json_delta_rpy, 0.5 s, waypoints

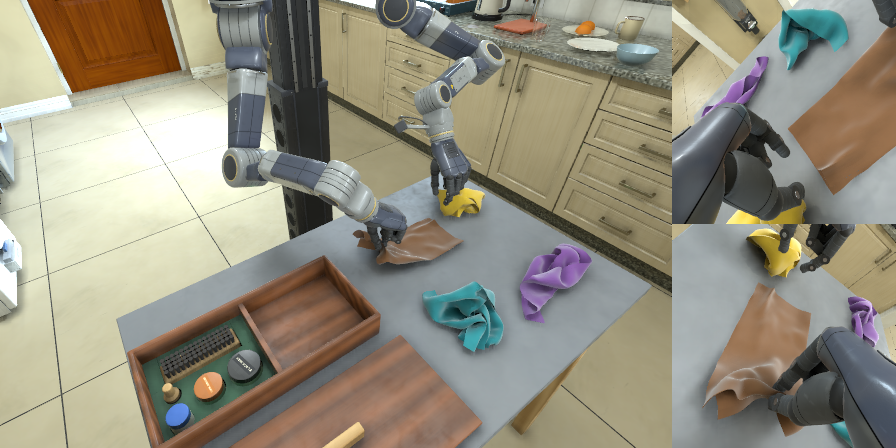R 474 -109 64, 0 0 -100, 14 99 0, 0, tips 15 37 126, 16 52 126, 6 45 63, -10 43 56, -22 42 51. L 438 104 88, 0 0 -100, -98 17 0, 17, tips 15 -24 124, 15 -69 126, 7 -43 74, -10 -40 66, -21 -39 59. Base. Camera 954 -519 654, -65 39 -65, 53 85 -3

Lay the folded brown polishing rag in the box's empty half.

{"right": {"position": {"x": 0.5, "y": 6.2, "z": 154.4}, "rotation": {"roll": 5.8, "pitch": -0.9, "yaw": -31.7}, "thumb": {"thumb_x": 2.4, "thumb_y": 24.0, "thumb_z": -9.0}, "index": {"index_x": 4.0, "index_y": -19.7, "index_z": -8.2}, "middle": {"middle_x": 0.0, "middle_y": -0.5, "middle_z": 0.4}, "ring": {"ring_x": -0.2, "ring_y": -0.6, "ring_z": 0.4}, "little": {"little_x": 0.4, "little_y": -0.1, "little_z": 0.2}}, "left": {"position": {"x": 0.0, "y": -0.1, "z": -0.2}, "thumb": {"thumb_x": 0.3, "thumb_y": 0.4, "thumb_z": 0.3}, "index": {"index_x": -0.1, "index_y": 0.3, "index_z": 0.0}, "middle": {"middle_x": 0.0, "middle_y": -0.1, "middle_z": 0.2}, "ring": {"ring_x": 0.0, "ring_y": 0.1, "ring_z": 0.4}, "little": {"little_x": -0.6, "little_y": -0.1, "little_z": -0.5}}, "base": {"forward": 0.1, "left": 0.2, "turn_left": 0.0}}
